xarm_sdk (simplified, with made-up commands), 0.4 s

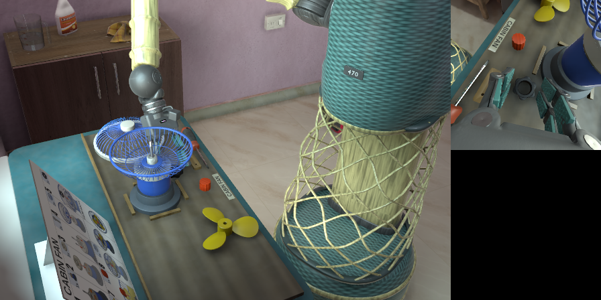R 678 -239 40, 15 55 -82, 96 -26 0, 55. Camera 1383 552 864, -61 -53 -59, -66 75 2
arm.set_servo_cartesian([678.0, -239.0, 40.1, -179.8, -35.0, 74.6])
arm.set_gripper_position(421)

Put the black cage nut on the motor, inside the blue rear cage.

arm.set_servo_cartesian([678.4, -238.6, 40.2, -179.8, -35.0, 74.6])
arm.set_gripper_position(243)
